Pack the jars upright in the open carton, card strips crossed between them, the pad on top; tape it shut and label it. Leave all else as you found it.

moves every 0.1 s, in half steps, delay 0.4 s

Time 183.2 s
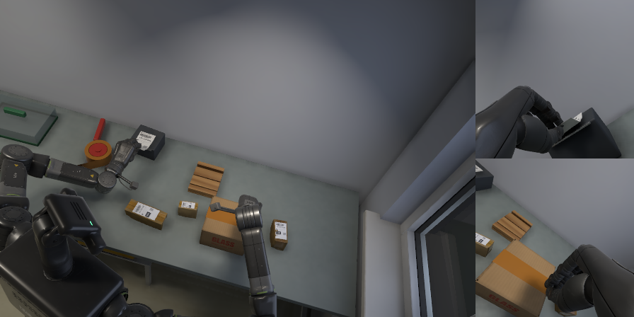C550 R549783418500600506517494598000t514539624i522548625m504549625r488551621l472553610e558763319 L447818509527557578481582446000t515458623i521448625m504449625r488455620l473450609e356784453

L524424473509514496500
L549448455507526498500
L573470436504536499500
L593488423502546499500e524500510
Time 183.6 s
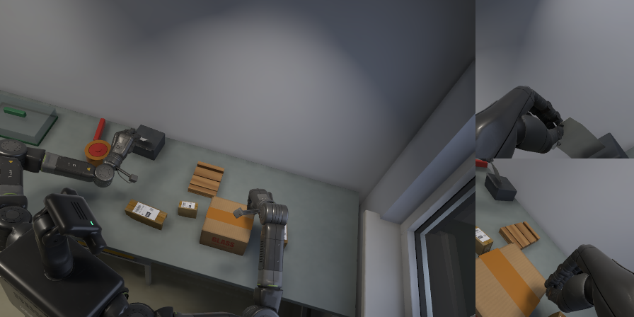C550 R559787429497599513487487598000t514539624i522548625m504549625r488551621l472553610e558767326 L448800509528551582484586452000t515458623i522448625m504448625r488454621l473450609e353778454

L598496416500550500500e532500512
L601498415500552500500e538502512
L602498411500552500500e544506512
R499496498 L601498413501552498500e550506513
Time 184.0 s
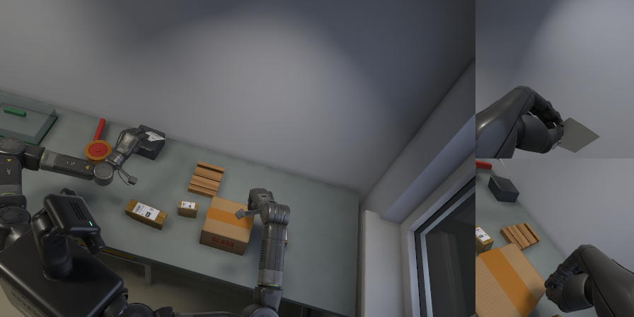C550 R559787429498599513485486598000t514539624i522548625m504549625r488551621l472553610e558768326 L459791499544547576476588459000t515458623i522448625m504448625r488454621l473450609e353776454

L600498417498550499500e557506513
L602498417500552500500e563508510
L602496417500550500500t501485494i498512495m501506497e568512508
L602498417500550500500e575518505
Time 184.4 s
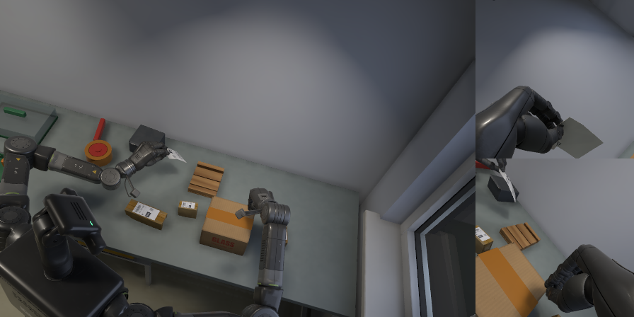C550 R559787429498599513486486598000t514539624i522548625m504549625r488551621l472553610e558768326 L481790481567547557463588470000t515458623i522448625m504448625r488454621l473450609e361776457

L602496417498550499500e583528499
L586496432500544500500e570532494
R498496499 L560498454501530498500e553532489
L537498470501520498500
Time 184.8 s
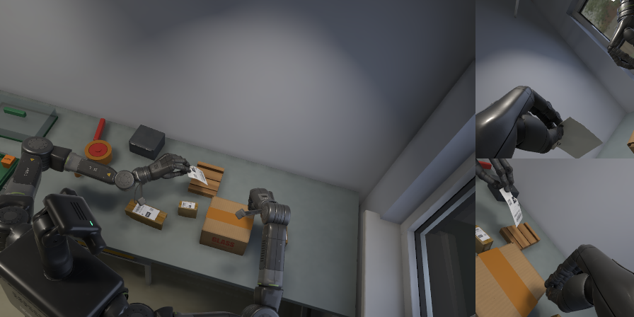C550 R559787429498599513486486598000t514539624i522548625m504549625r488551621l472553610e558768326 L503790464583547530455588484000t515458623i521448625m504448625r488454621l473450609e373778459

L527496476499516498500
L527496476498514499500
L530496473500514500500
L533494469501516498500e541588453
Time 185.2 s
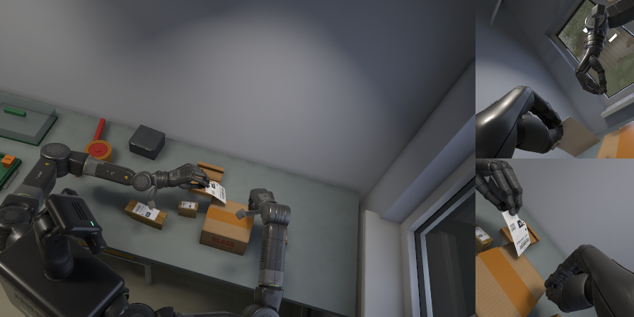C550 R560787429498599513486486598000t514539624i522548625m504549625r488551621l472553610e558768326 L519791451588547507453588497000t515459623i520448625m504448625r488454621l473450609e387783458

L537498470500518500500e557632418
L543504472499520502500e576622406
Ri500501500 L547496463501524498500
L543494464501522498500
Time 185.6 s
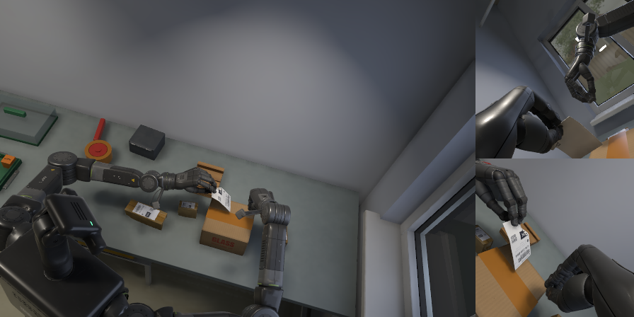C550 R559787429498599513486486598000t514539624i522548625m504549625r488551621l472553610e558768326 L525790445588547498453588502000t515459623i520448625m504448625r488454621l473450609e393790455

L532494471501516498500
L514494485501508498500
L503496495
hold
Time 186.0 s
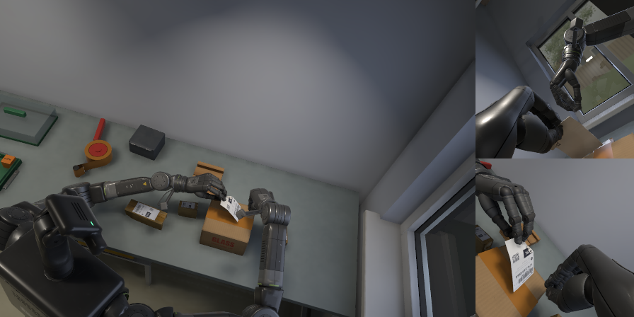C550 R560787429498599513486486598000t514539624i522548625m504549625r488551621l472553610e558768326 L535791438587547485453588508000t515459623i520448625m504448625r488454621l473450609e406810440

hold
hold
hold
hold
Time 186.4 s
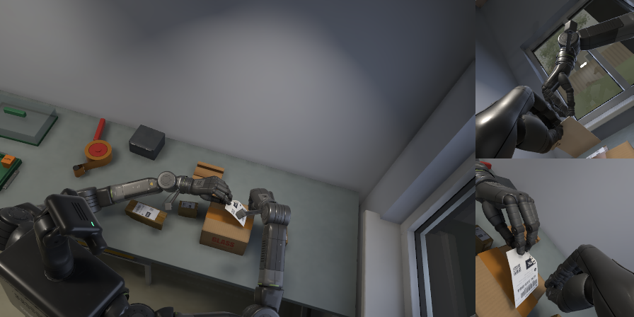C550 R559787429498599513486486598000t514539624i521548625m504549625r488551621l472553610e558768327 L538790435586547480454588511000t515459623i520448625m504448625r488454621l473450609e413811437

R496498501 L496496499
hold
hold
hold
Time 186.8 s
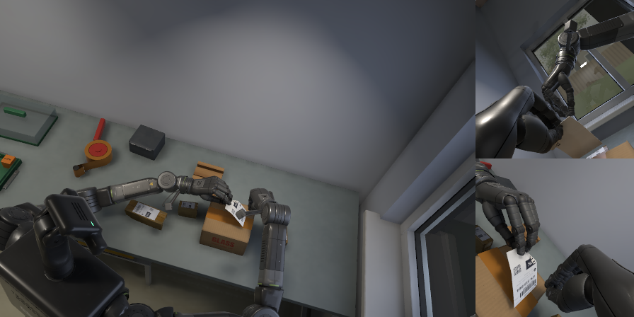C550 R559787429498599513486486598000t514539624i521548625m504549625r488551621l472553610e558768327 L538790435586547480454588511000t515459623i520448625m504448625r488454621l473450609e413811437

Ri500502500 L496496499500502500500e498492508
Le492476523
Le487466534
Le487464534
Le490466529
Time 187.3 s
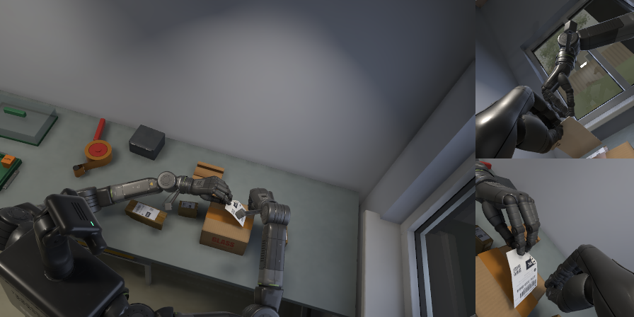C550 R559787429498599513486486598000t514539624i521548625m504549625r488551621l472553610e558768327 L538790435586547480454588511000t515459623i520448625m504448625r488454621l473450609e413811437

Le493466525
Le494470521
L498498499t501486494e497474518
R498496499 Le498476516
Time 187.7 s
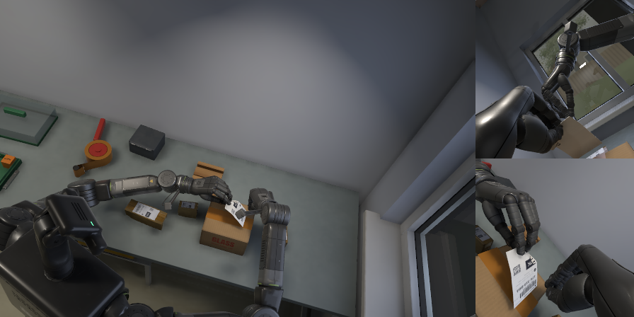C550 R559787429498599513486486598000t514539624i521548625m504549625r488551621l472553610e558768327 L538790435586547479454588511000t515459623i520448625m504448625r488454621l473450609e411805442

Le498476514
Le499476512
L496498499e499478512
R496498499 Le499478512
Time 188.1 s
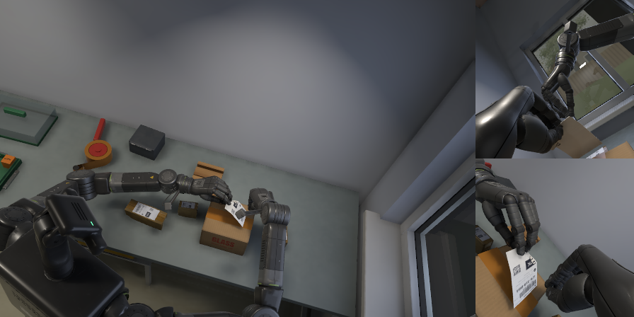C550 R559787429498599513486486598000t514539624i521548625m504549625r488551621l472553610e558768327 L538790435586547479454588511000t515459623i520448625m504448625r488454621l473450609e409799447

hold
Le502478509
Le501474511
Le501472511
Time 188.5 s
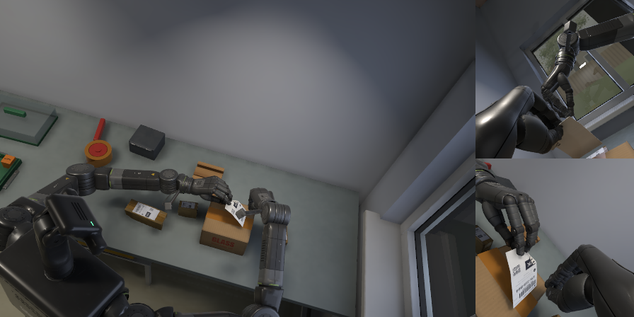C550 R559787429498599513486486598000t514539624i521548625m504549625r488551621l472553610e558768327 L538790435586547479454588511000t515459623i520449625m504448625r488454621l473450609e409795449

Le502476509
Le502472509
hold
Le502484507
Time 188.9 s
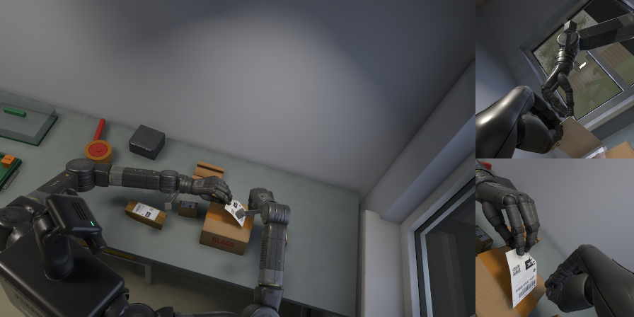C550 R559787429498599513486486598000t514539624i521548625m504549625r488551621l472553610e558768327 L538790435586547479454588511000t515459623i520449625m504448625r488454621l473450609e409791451

hold
hold
hold
hold
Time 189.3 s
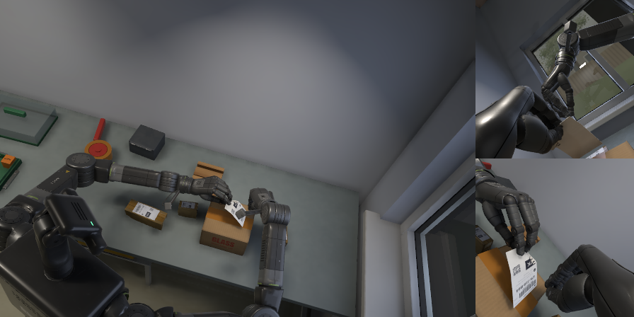C550 R559787429498599513486486598000t514539624i521548625m504549625r488551621l472553610e558768327 L538790435586547479454588511000t515459623i520449625m504448625r488454621l473450609e409786453

L493512496502498501500
L491528494506496500500
L487542495507496498500
R496500499 L485542496505496497500
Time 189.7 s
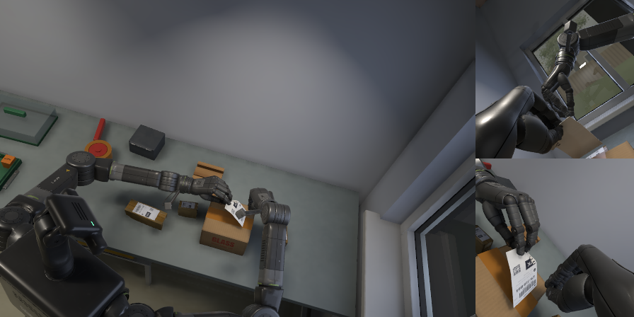C550 R559787429498599513486486598000t514539624i521548625m504549625r488551621l472553610e558768327 L538790435586547479454588511000t515459623i520449625m504448625r488454621l473450609e409785454

R494510500 L480542499
R492524500 L479538501501500502500t501486495i500513494
R489542501 L482534504502500507500
R489550501i501502500 L487530503503500513500
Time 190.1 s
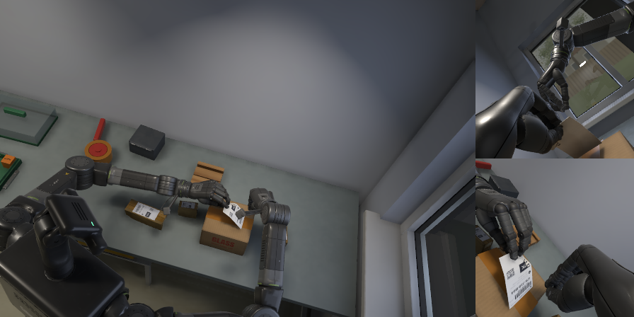C550 R559787429498599513486486598000t514539624i521548625m504549625r488551621l472553610e558768327 L536796435587547483455588513000t515459623i520449625m504448625r488454621l473450609e407790452

R489556501 L494522498507500522500
R487554501 L502514499508500533500
R487550501 L507506496510500540500
R489542501 L509508496510500542500
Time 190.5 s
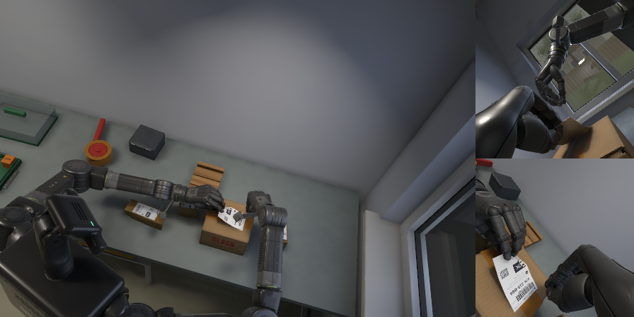C550 R558793429498599513486486598000t514539624i521548625m504549625r488551621l472553610e557770326 L533804435585550484452587514000t515459623i520449625m504448625r488454621l473450609e404794451

R491536502 L509510496509500536500i500512495r501503499
R491530502i500502500e499504498 L506508500506500526500
R489526501e499504496 L502504501503500513500m500504499
R489522501
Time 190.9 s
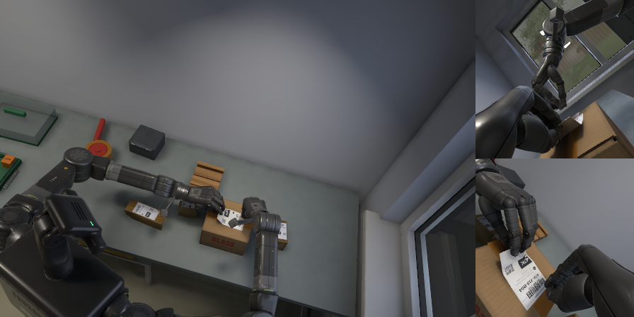C550 R556804430498599513486486598000t514539624i522548625m504549625r488551621l472553610e557775324 L533808435572568488434573518000t515459623i520449625m504448625r488453621l473450609e406782455

R482516504 L496500499i498510495m500502499
R480506505 L498498499500500500500
R474504504t501510496i500499498m500498499 L498498499
R474502504t504524489i499491495m501494497
